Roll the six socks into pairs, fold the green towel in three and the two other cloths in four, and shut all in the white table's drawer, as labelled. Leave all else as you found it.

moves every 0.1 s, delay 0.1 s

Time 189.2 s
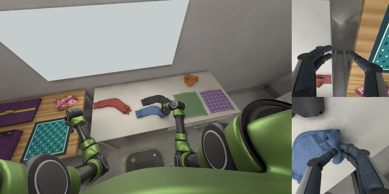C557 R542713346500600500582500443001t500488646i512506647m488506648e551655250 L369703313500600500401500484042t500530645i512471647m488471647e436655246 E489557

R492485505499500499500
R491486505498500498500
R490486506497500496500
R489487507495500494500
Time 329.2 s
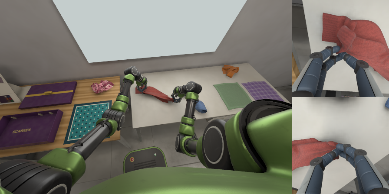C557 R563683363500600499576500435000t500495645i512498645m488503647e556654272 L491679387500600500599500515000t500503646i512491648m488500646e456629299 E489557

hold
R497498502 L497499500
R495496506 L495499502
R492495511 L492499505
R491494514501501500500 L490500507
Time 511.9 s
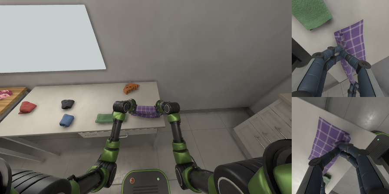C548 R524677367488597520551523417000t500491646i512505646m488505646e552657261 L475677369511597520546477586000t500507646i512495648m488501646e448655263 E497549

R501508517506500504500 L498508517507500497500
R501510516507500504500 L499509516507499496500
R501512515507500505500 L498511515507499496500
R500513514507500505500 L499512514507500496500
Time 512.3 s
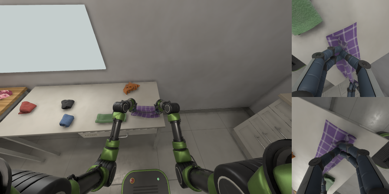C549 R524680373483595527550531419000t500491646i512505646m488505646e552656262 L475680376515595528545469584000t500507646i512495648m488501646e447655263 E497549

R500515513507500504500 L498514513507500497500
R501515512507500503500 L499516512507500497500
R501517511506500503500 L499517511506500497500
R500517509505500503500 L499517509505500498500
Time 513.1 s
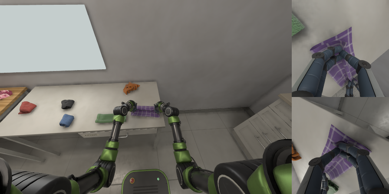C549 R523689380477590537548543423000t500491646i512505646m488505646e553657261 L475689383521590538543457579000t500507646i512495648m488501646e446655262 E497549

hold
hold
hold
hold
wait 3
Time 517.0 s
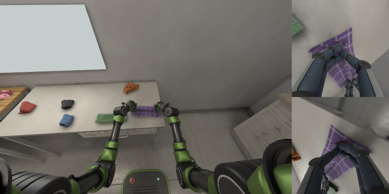C549 R523690381477590537548543423000t500491646i512505646m488505646e553657261 L475690383521590538543457579000t500507646i512495648m488501646e446655262 E497549

hold
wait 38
R500500500497500498500 L500500500497500502500
R500500501494500496500 L500499501493500504500
R500499502489500493500 L500499502488500507500
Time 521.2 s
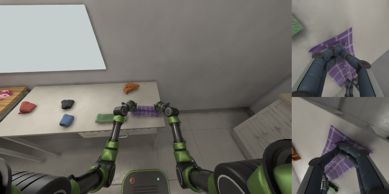C548 R523690381478591535548542423000t500491646i512505646m488505646e553656263 L475690383520591537543458580000t500507646i512495648m488501646e447655264 E497549

R500499502486500491500 L500499503485500508500
R499498503484500490500 L500499503483500509500
R500499503483500490500 L500499503483500509500
R500498502486501491500 L500498502486500508500
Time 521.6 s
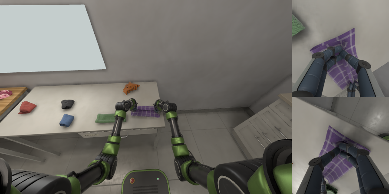C549 R523690381487597521551524418000t500491646i512505646m488505646e551654272 L475690384512597521546476585000t500507646i512495648m488501646e449652274 E497549

R501498501489501493500 L499498501489499506500
hold
R501499499497500498500 L499498499497500502500
hold
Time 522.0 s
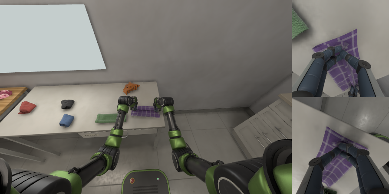C549 R523690382494599509552511415000t500491645i512504646m488505646e549652277 L475690384505599509547489588000t500507646i512495648m488501646e450649279 E497549

Li500513494
hold
hold
hold
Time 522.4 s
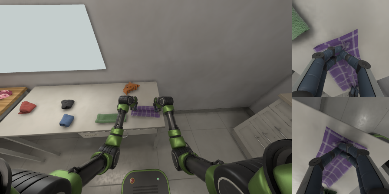C549 R524690382495599509552510415000t500492645i512504646m488505646e549652278 L474690384505599509547490588000t500505645i512499646m488500646e450649279 E497549

Rt500512494i500491496m500491496 Lt500490494i500508496m500507496
Rt500504497i500500498m500500498 Lt500499497i500498498m500498498
Rt500492499i500512500m500511500 Lt500512500i500487500m500484500
Rt500486500i500517500m500517500 L500500500t500517501i500485500m500485500
Rt500484501i500517501m500517501 Lt500516502i500484501m500485501
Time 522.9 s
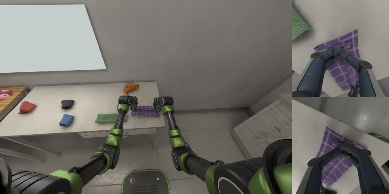C549 R524690382495599509552510415009t500486644i512512646m488512646e549652278 L474690384505599509547490588006t500513645i512490645m488490646e450649279 E497549

Rt500491501i500510501m500510501 Lt500510501i500488501m500488501
L500499499
hold
hold
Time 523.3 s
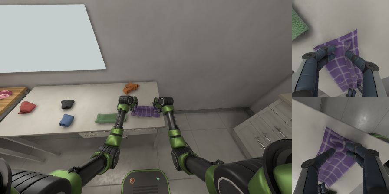C549 R524690382495599509552510415028t500477645i512522647m488522647e549652278 L474690384505599509547490588026t500523646i512479646m488479647e450649279 E497549

hold
hold
R500500499
hold
hold
L500500500
R500500500
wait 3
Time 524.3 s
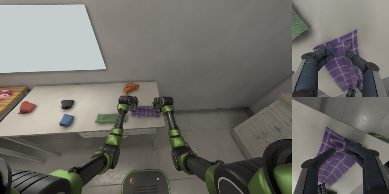C549 R524690382495599509552510415028t500477645i512522647m488522647e549652278 L475690385505599509547490588028t500523646i512478646m488478647e450649280 E497549

R500500501503500502500 L500500501503500498500
R500501503506500504500 L499501503506500497500
R501502505509500506500 L498502505510500495500
R502502507511500506500 L498503507511500494500
R502502509510500505500 L498502508510500495500
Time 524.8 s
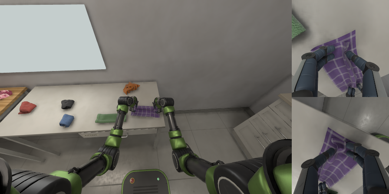C549 R524691383491599514552516416028t500477645i512522647m488522647e550653276 L474691386507599514547484587028t500523646i512478646m488478647e449650278 E497549

R501501510507500504500 L498502510507499496500
R501501511505500503500 L498501510505500497500
R501500511503500502500 L498500511504500498500
R500500511503500502500 L499500511
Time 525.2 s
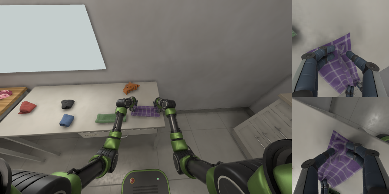C549 R524691387486596523550527418028t500477645i512522647m488522647e551653275 L474691389512596523545474585028t500523646i512478646m488478647e448651276 E497549

R500499511 L499500511502500499500
R500500508 L499499509
R500499506 L499499506
L499499503
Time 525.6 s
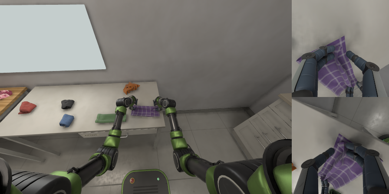C549 R524692391484596525550529419028t500477645i512522647m488522647e551653277 L474692393514596525545471584028t500523646i512478646m488478647e448650278 E497549

R500499501
hold
L500499499
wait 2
R500494499499500499500 L500494498499500501500
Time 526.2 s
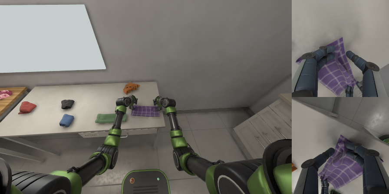C549 R524692392484596525550529419028t500477645i512522647m488522647e551652277 L473692394514596526545471584028t500523646i512478646m488478647e448650279 E497549

R501488498498500498500 L499488498498500501500
R502481499495500497500 L498481499495500503500
R502477500492500495500 L497477501492500504500
R503475505489500493500 L497475505488500506500
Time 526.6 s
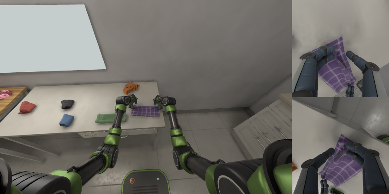C549 R525688391487597522551526418028t500477645i512522647m488522647e551652279 L473688394512597523546474585028t500523646i512478646m488478647e448649280 E497549

R503475509487500492500 L497475508486500508500
R503480510487500492500 L497480509487500507500
R502485508490500494500 L497485507490500506500
R501491504494500496500 L498491504494500503500
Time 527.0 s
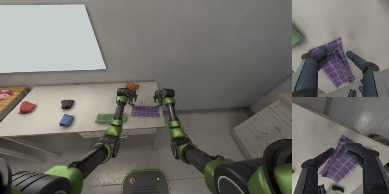C549 R526681394496600507552508415028t500477645i512522647m488522647e548646291 L472680396504600507547492588028t500523646i512478646m488478647e450642292 E497549

L499495501497500502500
L500497499
hold
R500499499
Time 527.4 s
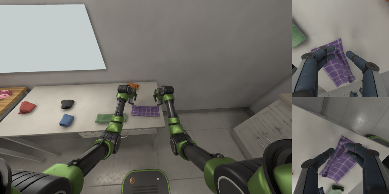C549 R526679394497600505552505415028t500477645i512522647m488522647e548645293 L471679397502600504547495588028t500523646i512478646m488478647e451641294 E497549

hold
R499499495500501500500 L500499495500499500500
R498499487500502500500 L501499487500498500500
R496500476500504500500 L502500476500497500500
R495501466499505500500 L504501466500496500500
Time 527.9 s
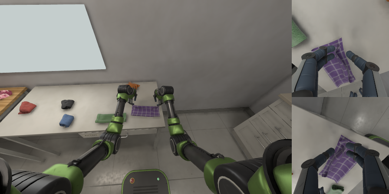C549 R526679393497600504552505414028t500477645i512522647m488522647e548645292 L471679395502600504546495588028t500523646i512478646m488478647e451641293 E497549

R494502460499505500500 L505502460499496500500
R494503458499505500500 L505503458499497500500
R495508459 L505507459499498500500
R495514461 L505514462
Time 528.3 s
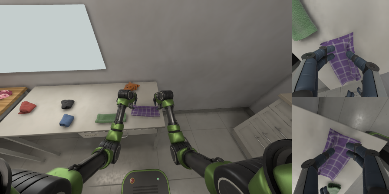C549 R524680382498600504547505412028t500477645i512522647m488522647e548650282 L473680384502600504543496590028t500523646i512478646m488478647e451647283 E497549

R497518467 L505518468
R497517476 L504518476
R498513485 L502513485
L501507492
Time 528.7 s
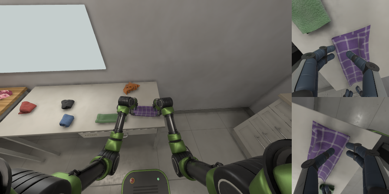C549 R523685371498600504545505411028t500477645i512522647m488522647e549654272 L475685373502600504542496591028t500523646i512478646m488478647e450652273 E497549

hold
hold
hold
R500502499 L500502499
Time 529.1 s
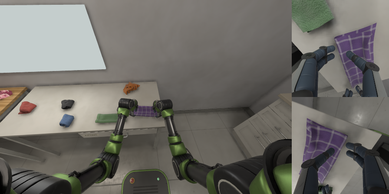C549 R522687369498600504546504411028t500477645i512522647m488522647e549655270 L475687371502600504542496591028t500523646i512478646m488478647e450653271 E497549

R499505499500500499500 L501505499
R499509499 L501510498
R499512500499500499500 L501512498499500501500
R499514500 L500514499
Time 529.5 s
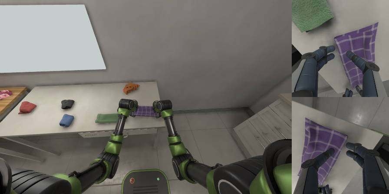C549 R522689369498600504546504411028t500477645i512522647m488522647e549655269 L475689371502600503542496591028t500523646i512478646m488478647e450653271 E497549

R499514501 L500513500
R499511502 L500511501
R500507501 L500508502
R500503501
